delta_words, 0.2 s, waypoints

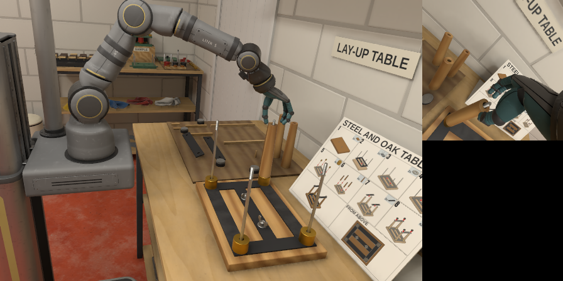R 223 319 920, 3 100 0, 98 -3 18, 41, tips 13 13 104, 20 66 105, 5 66 105. Base. Camera 571, 4 40 92, 100 -9 0

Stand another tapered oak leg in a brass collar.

R right 10 up 10 away 80 tipnear 1 ccw 16 close 1t500500500i500499500m500499500 B500499500
